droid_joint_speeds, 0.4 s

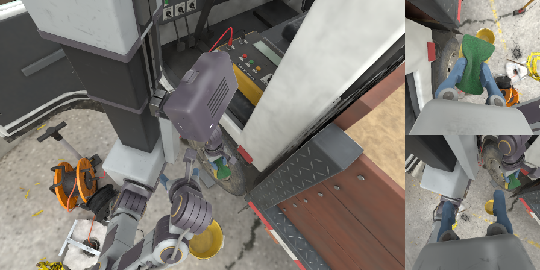R joints 159 49 75 94 -12 -102 141, 185 -135 1431, -32 56 -77, 86 50 0, 72. L joints 149 19 85 126 66 -29 161, 286 33 1193, 37 -14 -92, -67 -72 -16, 21. Torso joints 545. Base. Camera 244 -301 1988, -6 48 -88, 95 29 9

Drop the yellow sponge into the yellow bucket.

[0.00, 0.00, 0.00, 0.00, 0.00, 0.00, 0.00, 0.00, 0.00, 0.00, 0.00, 0.00, 0.00, 0.00, 0.00, 0.77, 0.000, 0.052, -0.119, -0.345]
